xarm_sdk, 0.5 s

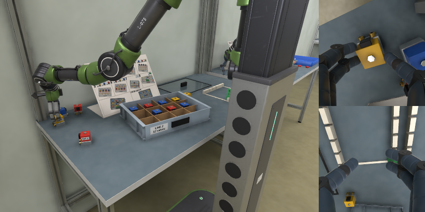R 287 -512 152, 0 0 -100, -100 0 0, 44, tips 0 -31 146, 12 30 147, -12 30 147. L 637 463 50, 0 0 -100, 89 -46 0, 38, tips 0 27 146, 12 -32 146, -12 -25 147. Base. Camera -367 733 512, 66 -63 -41, -69 -73 1
right.set_servo_cartesian([287.1, -511.8, 151.7, 179.9, -0.1, -90.0])
right.set_gripper_position(293)
right.move_thumb(0.0, -30.7, 145.7)
right.move_index(11.5, 29.6, 146.8)
right.move_middle(-11.5, 30.1, 146.9)
left.set_servo_cartesian([636.5, 462.6, 50.2, -180.0, 0.0, 62.7])
left.set_gripper_position(258)
left.move_thumb(0.0, 27.3, 145.7)
left.move_index(11.5, -31.5, 146.4)
left.move_middle(-11.5, -24.6, 146.8)
base.move(0.0, 0.0, 0.0)

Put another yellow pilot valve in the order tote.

right.set_servo_cartesian([287.4, -511.8, 151.6, 179.9, -0.1, -90.0])
right.set_gripper_position(291)
right.move_thumb(0.0, -30.2, 145.7)
right.move_index(11.5, 29.8, 146.8)
right.move_middle(-11.5, 29.4, 147.2)
left.set_servo_cartesian([620.0, 452.2, 84.3, -179.9, 0.1, 47.2])
left.set_gripper_position(142)
left.move_thumb(0.0, 15.0, 142.0)
left.move_index(11.5, -22.3, 144.4)
left.move_middle(-11.5, -15.2, 143.8)
